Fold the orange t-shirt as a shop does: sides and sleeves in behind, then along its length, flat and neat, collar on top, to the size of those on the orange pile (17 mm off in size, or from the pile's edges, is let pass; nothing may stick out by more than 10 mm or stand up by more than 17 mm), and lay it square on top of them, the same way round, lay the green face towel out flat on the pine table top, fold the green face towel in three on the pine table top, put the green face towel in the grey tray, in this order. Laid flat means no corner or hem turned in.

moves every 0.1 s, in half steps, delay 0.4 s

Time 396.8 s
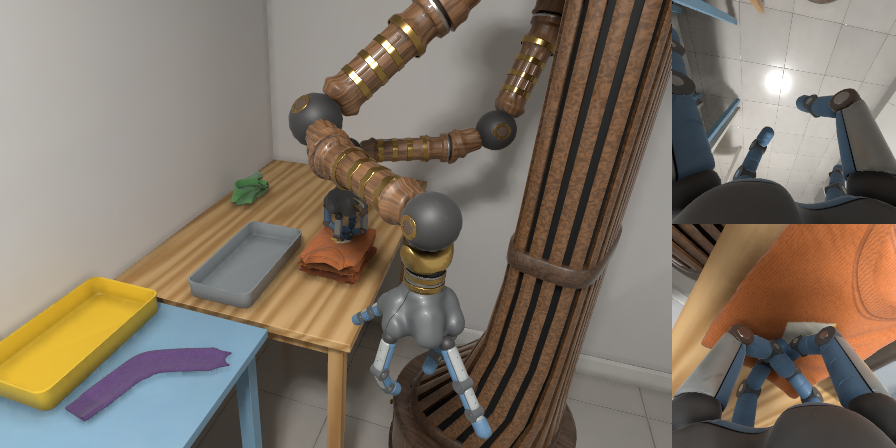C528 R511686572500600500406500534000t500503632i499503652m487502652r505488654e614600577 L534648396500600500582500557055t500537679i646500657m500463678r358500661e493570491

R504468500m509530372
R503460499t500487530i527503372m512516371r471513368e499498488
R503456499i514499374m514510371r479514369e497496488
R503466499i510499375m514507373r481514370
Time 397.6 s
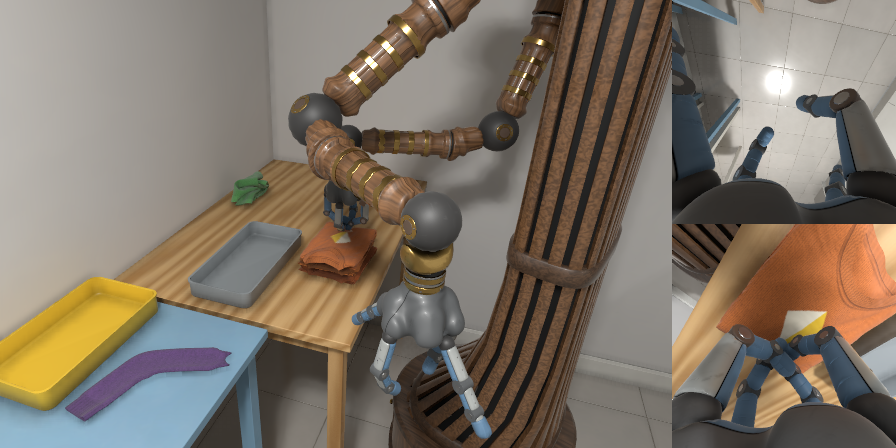C528 R511676572500600500406500534000t500505634i499503652m487501652r505488654e615600577 L534648396500600500582500557055t500537679i646500657m500463678r358500661e493570491

R495498506t500484528i511496376m513511373r482512370
R482498518t500483527i512497376m511509374r483511370
R472498531i512495376m510512373
R462498537i513496376m511509372r483509370
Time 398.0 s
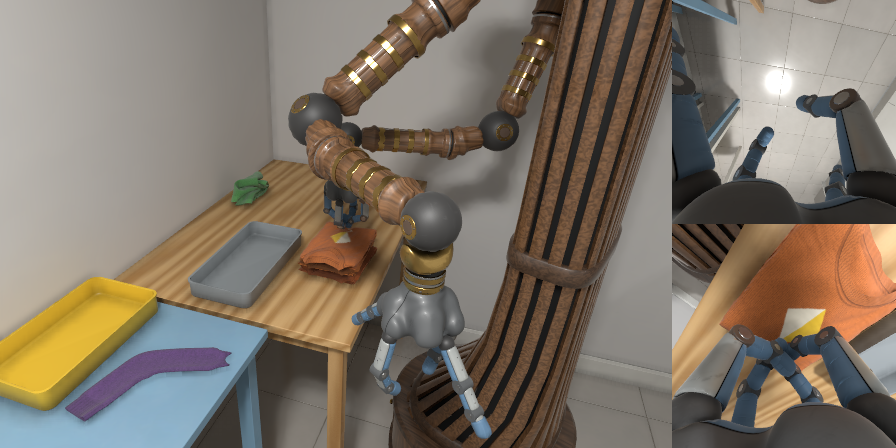C528 R511676572500600500406500534000t500505634i499503653m487502652r505488654e615600577 L534648396500600500582500557055t500537679i646500657m500463678r358500661e493570491

R462498537t500483527i514494376m509513373
R468496534t500483527i514495376m508510374r483508370
R480506524t500483526i515493376m509509375r483507370
R493522510t500483527i515494376m508513374r483506370
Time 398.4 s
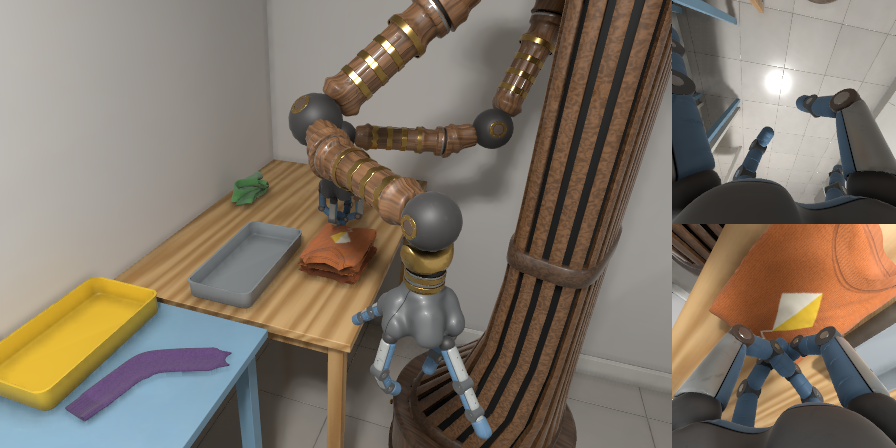C528 R506676577501600500406501535000t500504632i500504653m487502652r505489654e611598576 L534648396500600500582500557055t500537679i646500657m500463678r358500661e493570491

R501530503t500483526i515493376m508509373
R502530501t500482526i515494376m507513373
R503528499t500482525i515493376m507511374
R503522499t500484527i514494376m508512372r483508370
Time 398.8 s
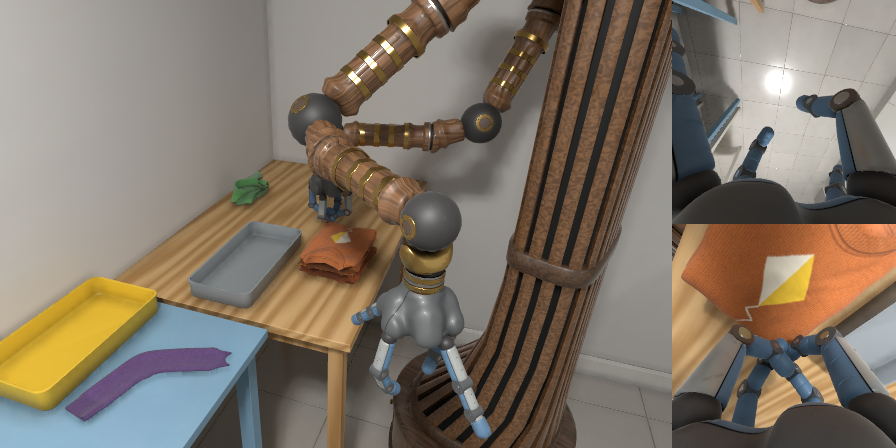C528 R499677583501600500406501535000t500503632i500504653m487502652r505489654e603595577 L534648396500600500582500557055t500537679i646500657m500463678r358500661e493570491

R504516500t500485527i512494376m510509372r482509371
R504512502t500486528i511496376m511508375r476510369
R504510502t500486528i517496374m512507373r465511369
R503506499t500486528i526498372m513517370r461511369
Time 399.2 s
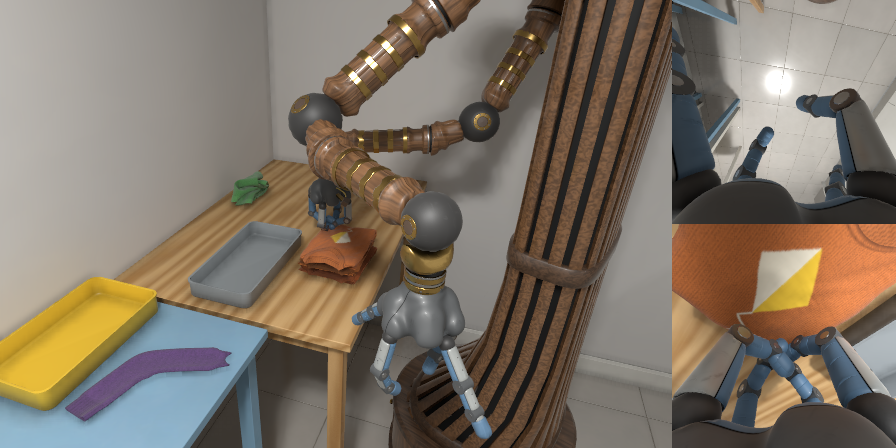C528 R499684583501600500406501534000t500502631i500504653m487502652r506489654e602594578 L534648396500600500582500557055t500537679i646500657m500463678r358500661e493570491

R504506500t500486529i531497372m511528369
R504506502t500486529i531499372m511532371
R504500502t500486529m511529371
R504492502i530500372m512531371
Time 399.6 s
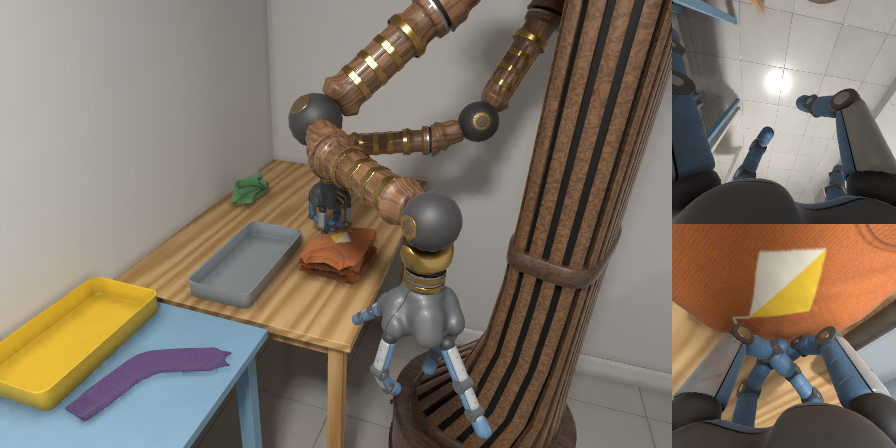C528 R499686583500600500406500534000t500504632i500503652m487502652r505489654e601594578 L534648396500600500582500557055t500537679i646500657m500463678r358500661e493570491

R504480500t500485529m510531372
R504466500t500485528i528501372m514515370r460511369e501498489
R503458499t500485529i514498374m513511374r465511368
R503456499t500486529i509498375m514506374r477514369
R504466502i508497376m515506372r480513369
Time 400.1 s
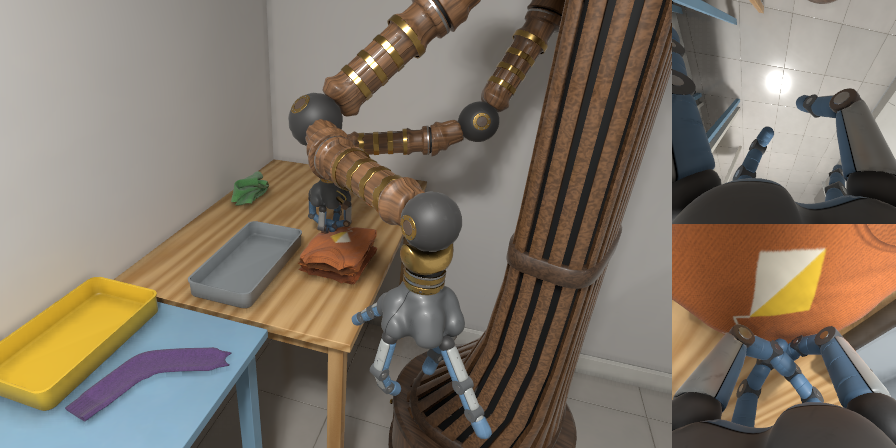C528 R499686583500600500406500534000t500505634i500503653m487502652r505489654e601594578 L534648396500600500582500557055t500537679i646500657m500463678r358500661e493570491

R502484501i508498376m514505373r481514370
Ri509496376m514511373r482513370
Rt500485529i510497376m513508374
Rt500485528i510496376m513510374r482511370
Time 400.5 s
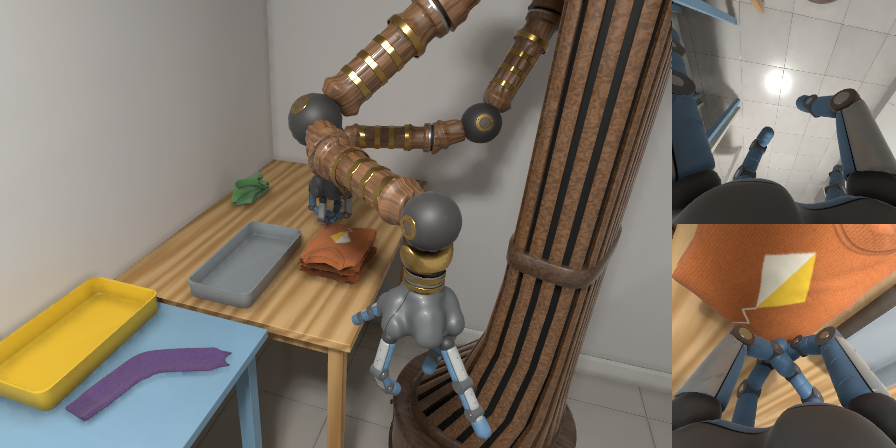C528 R499679583500600500406500535000t500505633i499504653m487502652r505489654e603595577 L534648396500600500582500557055t500537679i646500657m500463678r358500661e493570491

R512498497t500484528i511496376m512509374
R527496491i511495376m512508372r483510370
R543498485t500483527i512495376m510511374
R553500481i513494376m509510374r483509370
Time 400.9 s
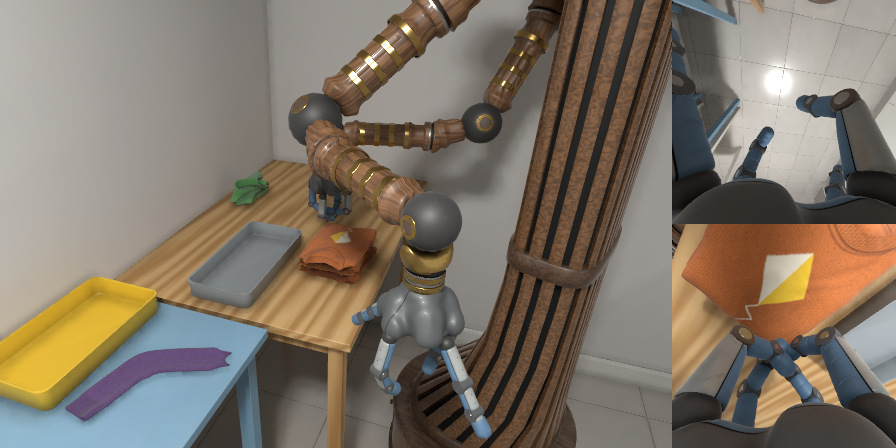C528 R499676583500600500406500534000t500505633i499504653m487502652r505489654e603595577 L534648396500600500582500557055t500537679i646500657m500463678r358500661e493570491

R561500479i513495376m509512372r483508370
R565498476t500482526i514494376m509512374
R567500477m508508374r483507370
R563500479t500482526i515493376m507511374r483506370
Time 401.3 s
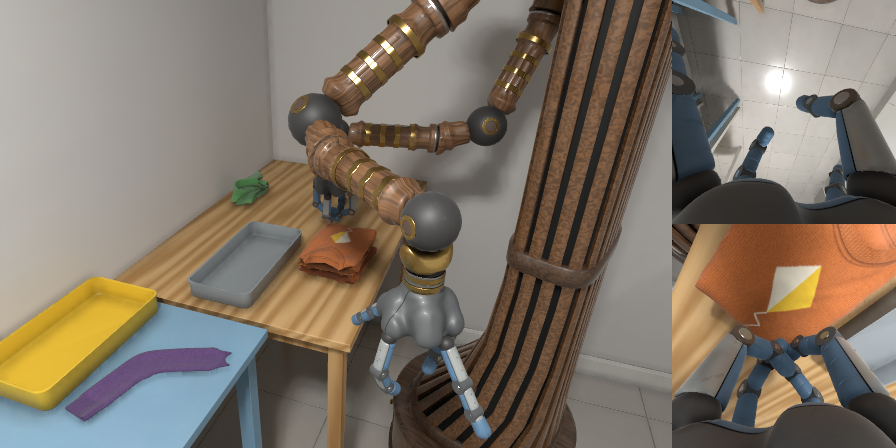C528 R504675581500600500406500534000t500505633i500504653m487502652r505489654e609598577 L534648396500600500582500557055t500537679i646500657m500463678r358500661e493570491

R556500480t500481526i515494376m506514373
R546500482i515493376m508509372
R530508488t500482525i515494376m507511375r483506371
R513522495i515493376m506514373r483507372
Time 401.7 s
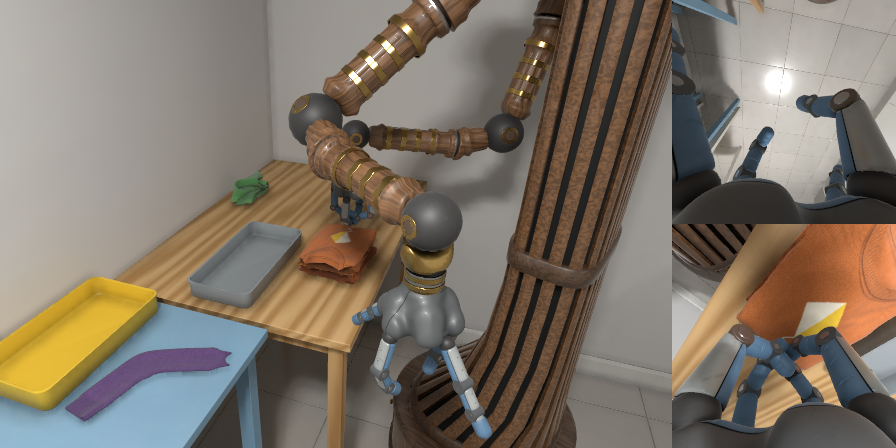C528 R518675576499600500406499535000t500504633i500504653m487502652r506489654e623604582 L534648396500600500582500557055t500537679i646500657m500463678r358500661e493570491

R504532500i515494376m506512375
R502532501t500484526i515493376m507508375
R502528501t500484529i513494376m508509374r482507371
R504522502t500486528i512494376m510508373r482509372
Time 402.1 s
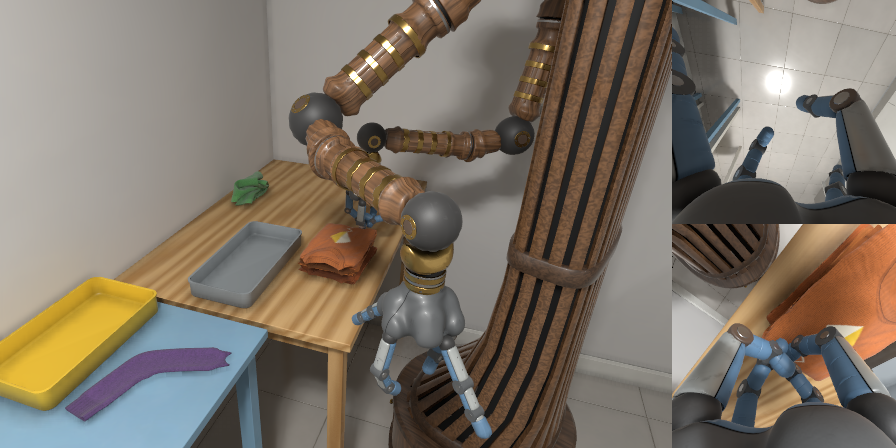C528 R527676573500600500406499535000t500503631i500504652m488502652r506489653e631607587 L534648396500600500582500557055t500537679i646500657m500463678r358500661e493570491

R504518500t500486530i511495376m511511374r482510371
R503512499t500488529m512508373r482511371
R502508501t500488530i518497373m511516374r475511370
R504508502i528497372m511532371r465511370
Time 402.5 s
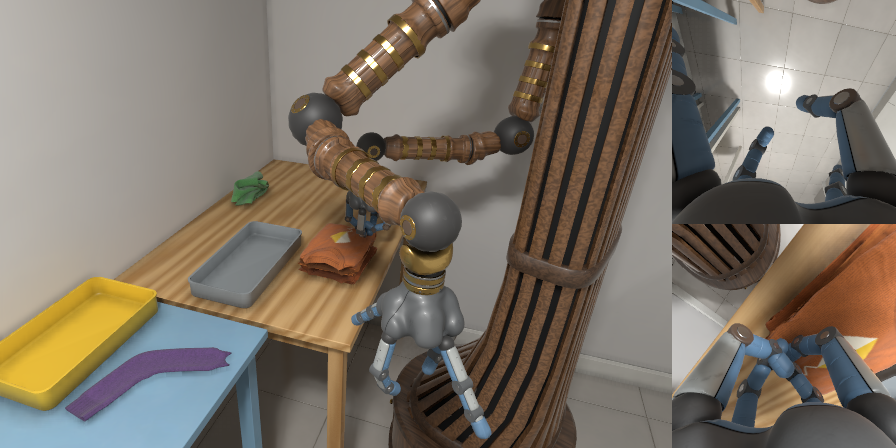C528 R527683573500600500406500535000t500501630i500504652m488502652r506489653e631606587 L534648396500600500582500557055t500537679i646500657m500463678r358500661e493570491

Ri531498372m511529372r460512370
Rt500487530m511532372
R502500501i530500372m510529373r460511369
R504490502t500487530m510532372r460512369e498498490
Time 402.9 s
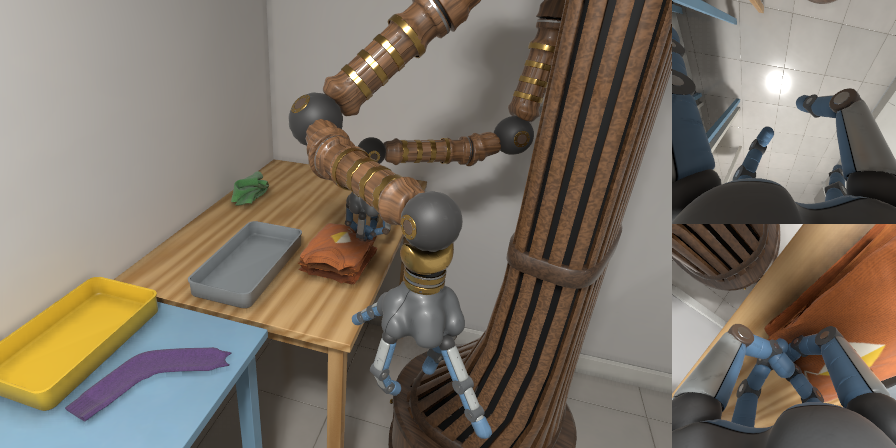C528 R528686573500600500406500535000t500503631i500504652m487502652r506489653e631606587 L534648396500600500582500557055t500537679i646500657m500463678r358500661e493570491

R504478500i530501372m509529373r460511369
R503466499m509532372r460510369
R502458501t500486529i515499374m513515373r474514369
R504456502t500486530i510497375m514507374r479514370
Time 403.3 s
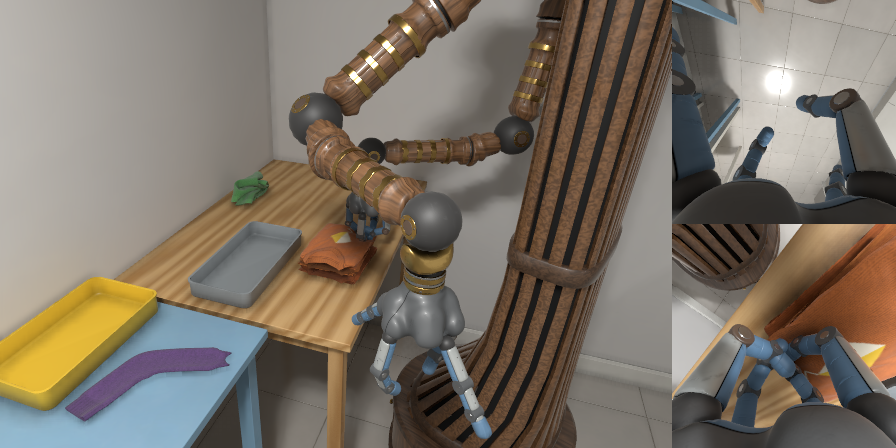C528 R528686573500600500406500535000t500504632i500503652m487502652r506489653e631606587 L534648396500600500582500557055t500537679i646500657m500463678r358500661e493570491

R502466501i508498376m515509374r481514370
Rt500485528i509497376m514510374
R503496499t500484529m513508375r482513370
Rt500484528i510496376m512512373r482511370
